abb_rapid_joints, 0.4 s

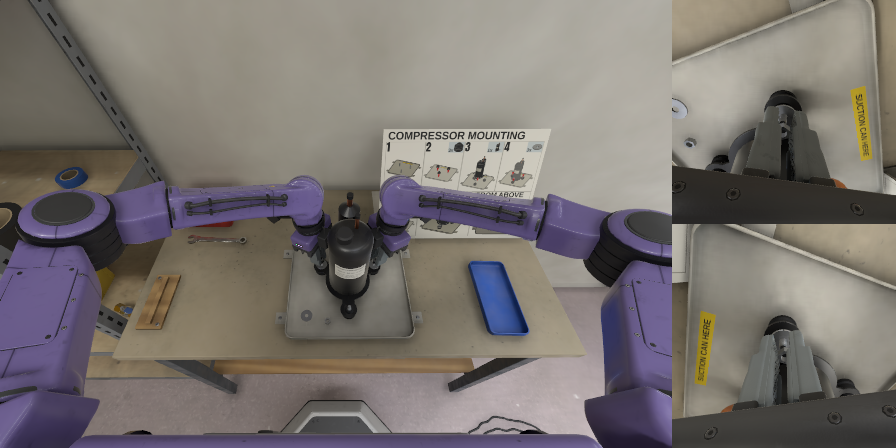R joints 88 36 76 96 -63 -85 -36, 492 -108 60, -5 9 -99, -87 -50 0, 12. L joints 91 25 72 91 -61 -82 -32, 493 45 60, -5 -9 -99, 87 -49 0, 12. Torso joints 740. Base. Head 0 52. Camera 125 0 665, 62 0 -79, 0 -100 0
T_ROB_R: MoveAbsJ [88.2,36.2,75.6,96.4,-62.9,-85.1,-36.0], vmax, fine, tool0;
T_ROB_R: g_MoveTo 12.4;
T_ROB_L: MoveAbsJ [91.1,24.8,72.0,90.8,-60.9,-81.6,-32.0], vmax, fine, tool0;
T_ROB_L: g_MoveTo 12.4;
Set_torso [739.9];
Set_base [0.0,0.0,0.0];
Set_head [-0.1,52.0];

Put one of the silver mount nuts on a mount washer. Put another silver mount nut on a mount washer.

T_ROB_R: MoveAbsJ [88.1,35.9,75.7,96.0,-63.1,-84.8,-36.4], vmax, fine, tool0;
T_ROB_R: g_MoveTo 8.8;
T_ROB_L: MoveAbsJ [91.0,24.8,72.0,90.8,-61.1,-81.4,-32.2], vmax, fine, tool0;
T_ROB_L: g_MoveTo 8.6;
Set_base [0.1,0.0,0.0];
Set_head [0.1,51.8];
